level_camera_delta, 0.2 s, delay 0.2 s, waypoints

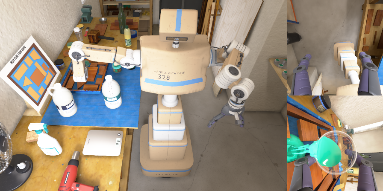R -508 951 1268, -29 34 89, 21 -89 41, 52, tips 0 -35 146, 0 34 146. L 362 773 543, 0 100 0, -100 0 2, 126, tips 0 75 146, 0 -74 147. Base. Camera 1056, -2 72 69, 100 3 0

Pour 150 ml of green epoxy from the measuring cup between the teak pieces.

R500499504503499499486t500510498i500485497 L500500500500500500500 B501500500
